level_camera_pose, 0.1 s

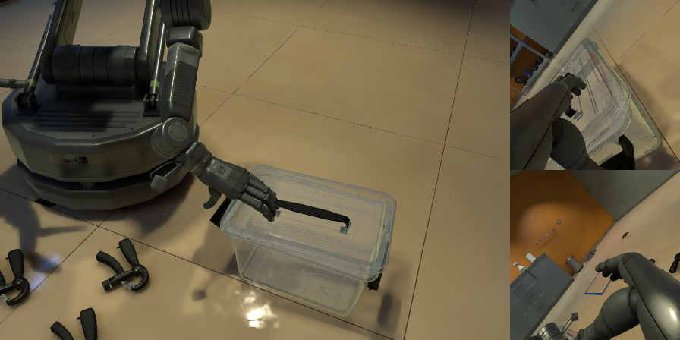R -480 443 778, 99 3 -16, -16 -13 -98, 96, tips 15 -12 123, 21 106 124, 4 106 125, -13 107 122, -28 104 102. L -22 689 708, 25 97 7, -89 20 41, 96, tips 15 32 110, 22 -128 107, 6 -126 110, -13 -127 108, -29 -119 91. Camera 872, 1 62 78, 100 -2 0
R380611444599503484484487402096t500500500i500500500m500500500r500500500l500500500 L495672427525597507411520541096t500500500i500500500m500500500r500500500l500500500

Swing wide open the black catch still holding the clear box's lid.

R380611445 L493671428526596507411521541096t500501500i499502503m498499501r500501500l499497497
